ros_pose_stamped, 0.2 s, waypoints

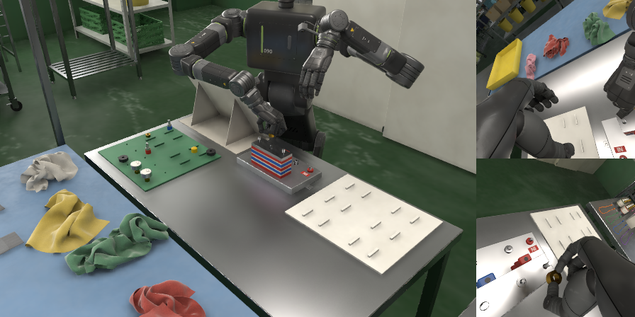R 395 108 185, 0 0 -100, -11 99 0, 8, tips 18 30 107, 18 61 108, 6 45 63, -10 43 56, -22 41 51. L 399 239 387, 0 0 -100, -98 18 0, 67, tips 15 -5 125, 21 -88 126, 4 -88 125, -12 -88 122, -27 -87 110. Base. Camera 1728 618 968, -77 -37 -52, -43 90 -2
right_pose: {position: {x: 0.3954, y: 0.1077, z: 0.1851}, orientation: {x: 0.055, y: -0.999, z: 0.002, w: 0.001}}
right_gripper: {position: 0.0077}
right_thumb: {thumb_x: 0.0177, thumb_y: 0.0304, thumb_z: 0.1069}
right_index: {index_x: 0.0178, index_y: 0.0612, index_z: 0.1084}
right_middle: {middle_x: 0.0065, middle_y: 0.0449, middle_z: 0.0626}
right_ring: {ring_x: -0.0101, ring_y: 0.0431, ring_z: 0.0559}
right_little: {little_x: -0.0218, little_y: 0.0414, little_z: 0.0509}
left_pose: {position: {x: 0.3988, y: 0.2395, z: 0.3867}, orientation: {x: 0.642, y: -0.767, z: 0.000, w: 0.001}}
left_gripper: {position: 0.0673}
left_thumb: {thumb_x: 0.0152, thumb_y: -0.0055, thumb_z: 0.1246}
left_index: {index_x: 0.0206, index_y: -0.0878, index_z: 0.1256}
left_middle: {middle_x: 0.0043, middle_y: -0.0879, middle_z: 0.1250}
left_ring: {ring_x: -0.0122, ring_y: -0.0883, ring_z: 0.1219}
left_little: {little_x: -0.0272, little_y: -0.0870, little_z: 0.1098}
base: {forward: 0.0000, left: 0.0000, turn_left: 0.000}

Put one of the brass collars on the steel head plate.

right_pose: {position: {x: 0.3955, y: 0.1572, z: 0.1513}, orientation: {x: 0.060, y: -0.998, z: 0.001, w: -0.001}}
right_gripper: {position: 0.0000}
right_thumb: {thumb_x: 0.0184, thumb_y: 0.0375, thumb_z: 0.1030}
right_index: {index_x: 0.0196, index_y: 0.0512, index_z: 0.1034}
right_middle: {middle_x: 0.0065, middle_y: 0.0450, middle_z: 0.0625}
right_ring: {ring_x: -0.0102, ring_y: 0.0434, ring_z: 0.0557}
right_little: {little_x: -0.0214, little_y: 0.0414, little_z: 0.0509}
left_pose: {position: {x: 0.3991, y: 0.2385, z: 0.3866}, orientation: {x: 0.641, y: -0.768, z: 0.001, w: 0.002}}
left_thumb: {thumb_x: 0.0153, thumb_y: -0.0057, thumb_z: 0.1246}
left_index: {index_x: 0.0206, index_y: -0.0876, index_z: 0.1256}
left_middle: {middle_x: 0.0044, middle_y: -0.0887, middle_z: 0.1259}
left_ring: {ring_x: -0.0122, ring_y: -0.0886, ring_z: 0.1209}
left_little: {little_x: -0.0276, little_y: -0.0896, little_z: 0.1096}
base: {forward: 0.0001, left: -0.0001, turn_left: -0.001}
